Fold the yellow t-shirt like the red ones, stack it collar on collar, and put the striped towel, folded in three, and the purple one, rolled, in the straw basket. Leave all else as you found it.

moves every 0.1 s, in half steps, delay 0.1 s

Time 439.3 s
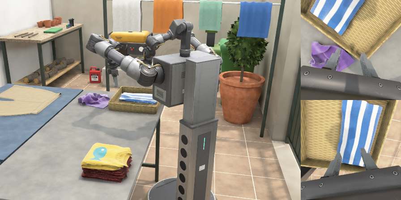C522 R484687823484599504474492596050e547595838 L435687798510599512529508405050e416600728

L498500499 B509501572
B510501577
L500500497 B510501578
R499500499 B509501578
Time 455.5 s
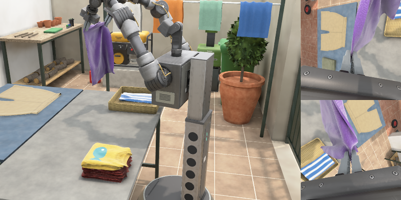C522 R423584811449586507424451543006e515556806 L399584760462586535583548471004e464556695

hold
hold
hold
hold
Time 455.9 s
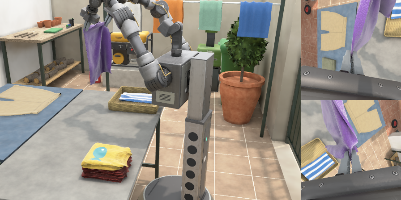C522 R423584811449586507424451543006e515556806 L399584760462586535583548471004e464556695

hold
hold
hold
hold
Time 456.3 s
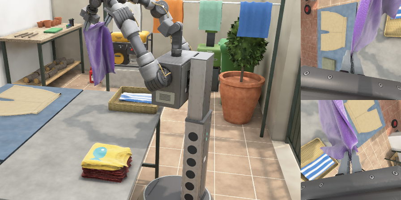C522 R423584811449586507424451543006e515556806 L399584760462586535583548471004e464556695

hold
hold
hold
hold
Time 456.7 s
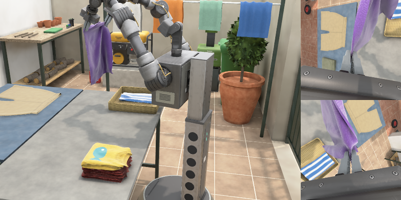C522 R423584811449586507424451543006e515556806 L399584760462586535583548471004e464556695

hold
hold
hold
hold
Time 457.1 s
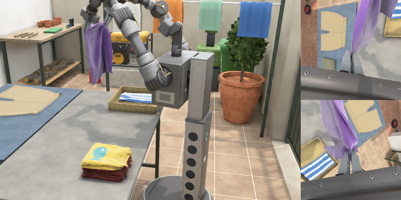C522 R423584811449586507424451543006e515556806 L399584760462586535583548471004e464556695

hold
hold
hold
hold
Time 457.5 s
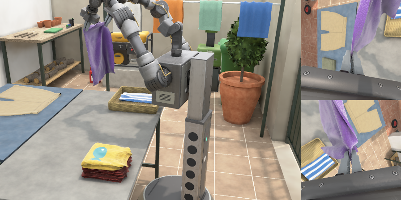C522 R423584811449586507424451543006e515556806 L399584760462586535583548471004e464556695

hold
hold
hold
hold
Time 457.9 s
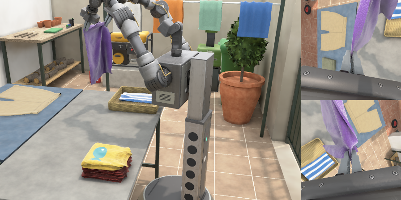C522 R423584811449586507424451543006e515556806 L399584760462586535583548471004e464556695

hold
B498500498
B490500489
L499500498 B477501474
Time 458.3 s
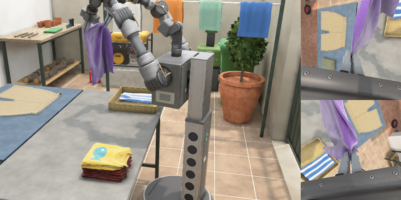C522 R423584812449586507424451543006e517556806 L399584760463586535583548471004e465556695

R511498504 L506498499 B462501457
L516494501 B450503444
B442503436
R513494502 L511494498 B438504432
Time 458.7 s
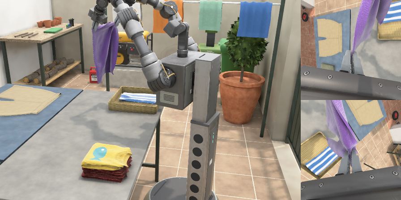C522 R451584820451586514430451553006e546555801 L420584773468586539579548460004e479556699

R500500500 B438504434
B443503438
B451502448
B462502459
